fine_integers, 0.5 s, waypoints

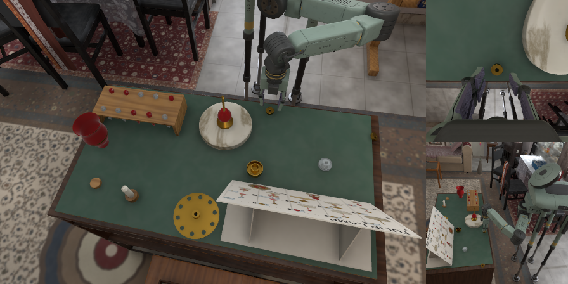R 582 97 70, 0 0 -100, 17 -99 0, 50. Base. Camera 1199 203 920, -41 -25 -88, -37 93 -9
58248,9657,7003,31271,2701,59,4968,0,0,0

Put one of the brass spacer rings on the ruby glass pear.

58399,9726,3226,31328,2692,31,4968,-2,1,0
